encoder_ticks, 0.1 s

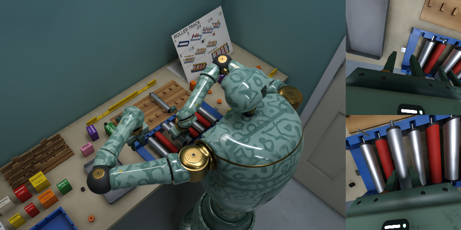R joints 101 -8 -109 106 -133 90 -95, 341 96 930, 26 3 -97, 12 -99 0, 31. L joints 94 70 -91 129 121 -106 99, 371 293 990, -1 -1 -100, 12 -99 0, 36. Torso joints 338. Base. Camera -296 609 2134, 49 -38 -79, -59 -80 1
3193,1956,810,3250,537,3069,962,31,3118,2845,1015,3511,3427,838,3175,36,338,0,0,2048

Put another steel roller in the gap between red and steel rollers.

3184,1953,800,3244,529,3062,966,0,3117,2844,1015,3510,3427,838,3175,36,338,0,0,2048
